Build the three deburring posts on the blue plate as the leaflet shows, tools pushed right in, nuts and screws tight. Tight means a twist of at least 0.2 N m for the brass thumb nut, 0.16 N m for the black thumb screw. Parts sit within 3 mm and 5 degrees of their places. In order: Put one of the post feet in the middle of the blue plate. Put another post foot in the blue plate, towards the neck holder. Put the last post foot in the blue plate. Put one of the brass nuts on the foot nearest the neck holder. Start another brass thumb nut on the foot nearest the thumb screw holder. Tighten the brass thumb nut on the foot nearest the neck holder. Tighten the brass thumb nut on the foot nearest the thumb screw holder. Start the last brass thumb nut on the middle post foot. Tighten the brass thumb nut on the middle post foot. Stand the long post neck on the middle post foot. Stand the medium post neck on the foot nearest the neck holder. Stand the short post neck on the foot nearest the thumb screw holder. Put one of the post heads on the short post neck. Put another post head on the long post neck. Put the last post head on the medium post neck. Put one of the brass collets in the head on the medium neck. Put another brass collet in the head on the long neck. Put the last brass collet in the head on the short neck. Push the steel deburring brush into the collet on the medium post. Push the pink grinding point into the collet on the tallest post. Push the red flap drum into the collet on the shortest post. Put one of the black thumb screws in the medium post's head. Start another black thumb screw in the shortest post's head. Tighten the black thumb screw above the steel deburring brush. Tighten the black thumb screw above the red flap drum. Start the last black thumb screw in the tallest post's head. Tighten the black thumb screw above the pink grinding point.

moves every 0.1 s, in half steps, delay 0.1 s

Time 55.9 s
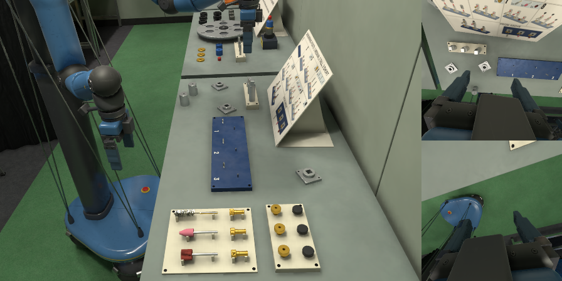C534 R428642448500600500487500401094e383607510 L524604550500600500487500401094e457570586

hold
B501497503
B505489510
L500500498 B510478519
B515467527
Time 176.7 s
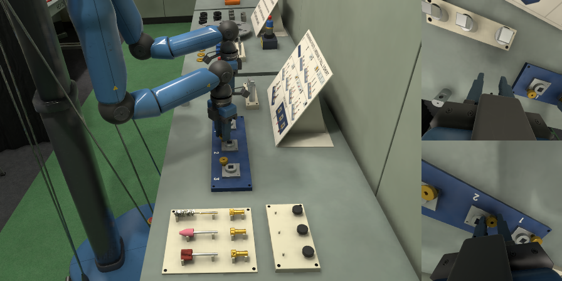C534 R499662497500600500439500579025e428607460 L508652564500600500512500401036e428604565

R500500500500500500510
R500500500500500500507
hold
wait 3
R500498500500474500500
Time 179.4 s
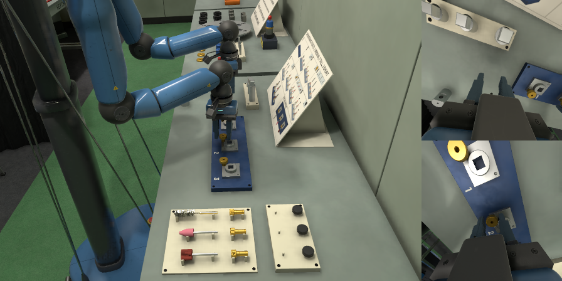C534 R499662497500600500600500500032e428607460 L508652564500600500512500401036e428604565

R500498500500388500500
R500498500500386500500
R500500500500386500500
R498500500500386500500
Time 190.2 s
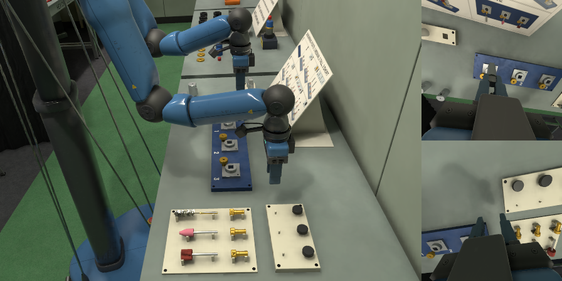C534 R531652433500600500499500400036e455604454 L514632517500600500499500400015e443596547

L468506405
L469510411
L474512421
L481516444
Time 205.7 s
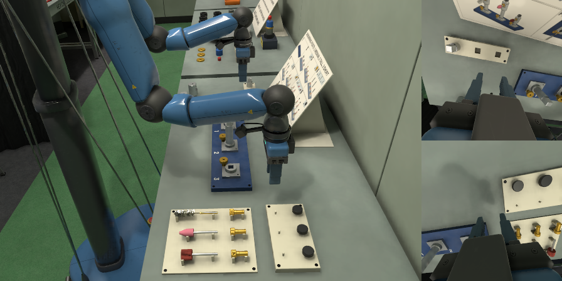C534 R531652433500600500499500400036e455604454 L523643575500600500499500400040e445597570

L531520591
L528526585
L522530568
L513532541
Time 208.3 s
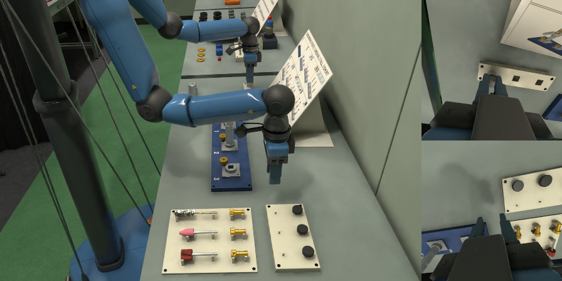C534 R531652433500600500499500400036e455604454 L531660599500600500499500400015e454590579

L500498500
L500486500
L500470498
L499456492500498500500
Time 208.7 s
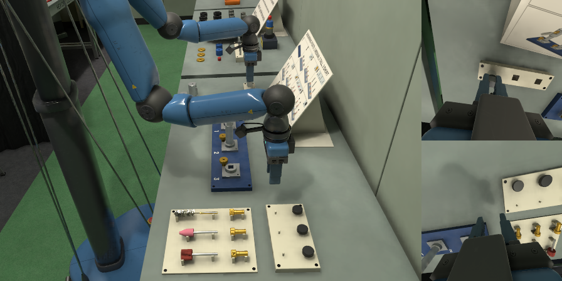C534 R531652433500600500499500400036e455604454 L531657599500600500499500400015e454591579

L496450482500494500500
L491458459500486500500
L488472435500478500500
L486484417500472502500
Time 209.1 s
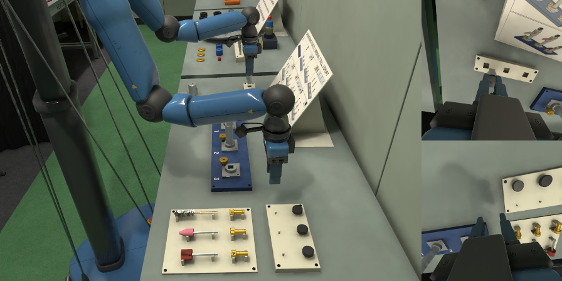C534 R531652433500600500499500400036e455604454 L529648590500600501509500400015e451593575

L483494407498468502500
L483502409498470500500
L484504419500474500500
L489504441500480500500
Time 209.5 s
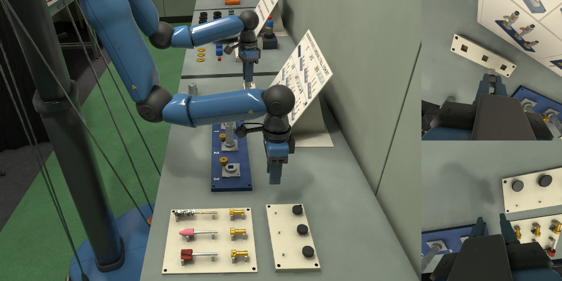C534 R531652433500600500499500400036e455604454 L526648571500600501531501405015e446596567

L493504463498486500500
L496502482
L499500494500498500500
L500500500
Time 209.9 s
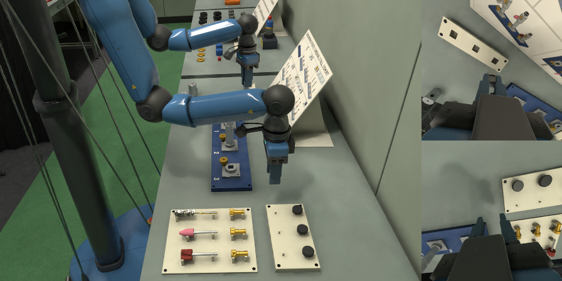C534 R531652433500600500499500400036e455604454 L525648566500600500537500407015e445597565

hold
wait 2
B500500497
B500502490
B501504479
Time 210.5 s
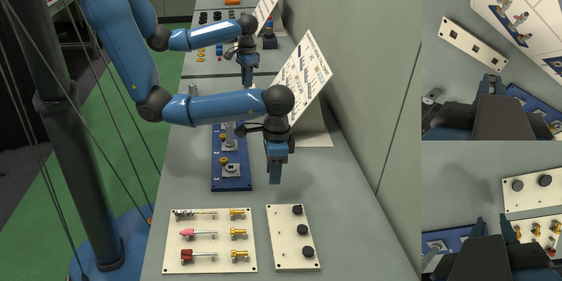C534 R530652432500600500499500400036e454604453 L525648565500600500537500407015e446597565

B501506468
B501507458
B501509449
B502510440
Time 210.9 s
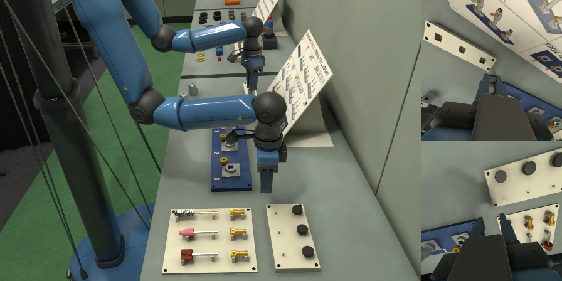C534 R521652421500600500488500401036e446604450 L530648554500600500526500404015e452597562

B502511433
B502512428
B502513426
B502514423
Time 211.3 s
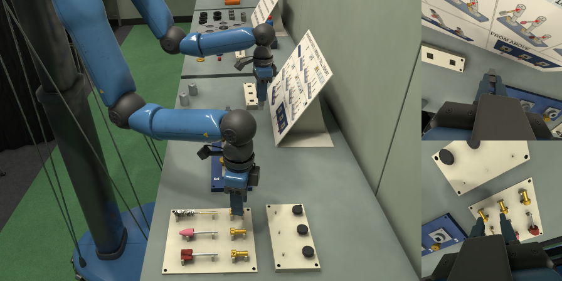C534 R500652402500600500467500405036e433604446 L537648530500600500506500400015e462597554

B502514423
B502513425
B502512428
B502512432
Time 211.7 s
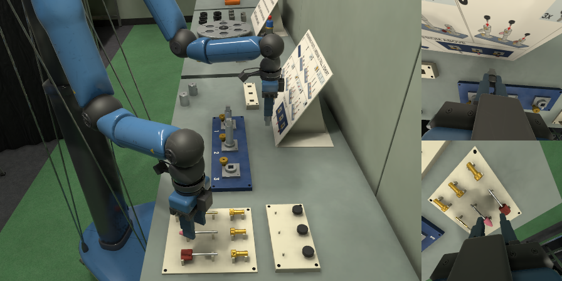C534 R472652387500600500446500416036e417604446 L538648503500600500482500402015e471597544

B502511439
B501509447
B501507456
B501506465
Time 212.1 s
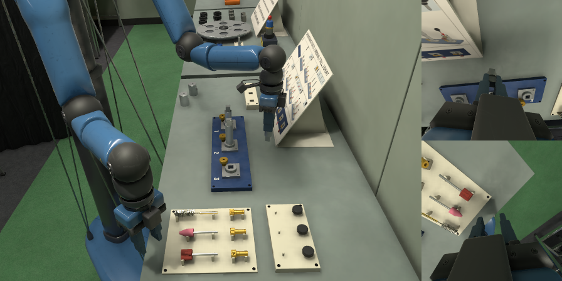C534 R449652380500600500432500427036e406604447 L534648483500600500465500406015e476597535

B501504476
B500502487
hold
hold
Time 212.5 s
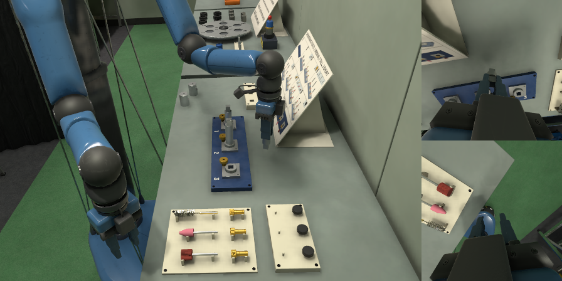C534 R441652378500600500428501431036e403604448 L532648475500600500459500409015e477597532

hold
hold
L489494493500496500500
L474488483500490500500
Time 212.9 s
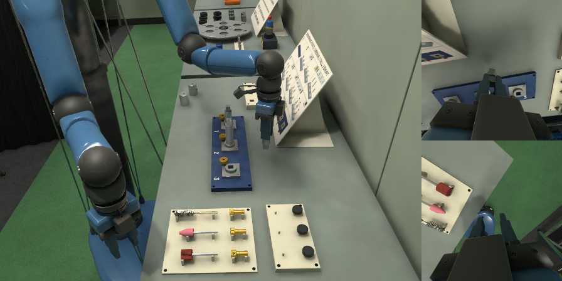C534 R441652379500600500428500431036e403604448 L531648475500600500460500408015e476597532

L454484471500482500500
L439484461500474500500
L426490453500468500500
L421496447498466500500
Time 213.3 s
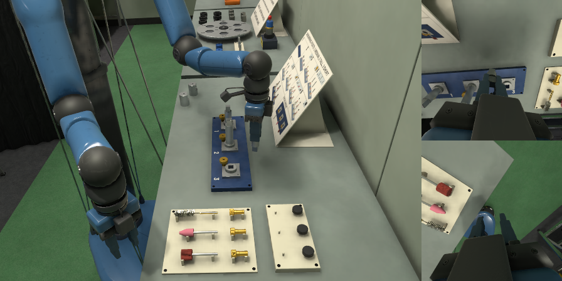C534 R441652378500600500428500431036e403604448 L519645467500600500478501402015e471598530

L426502453498470500500
L439508461500474500500
L461516475500484502500
L480522486498492502500
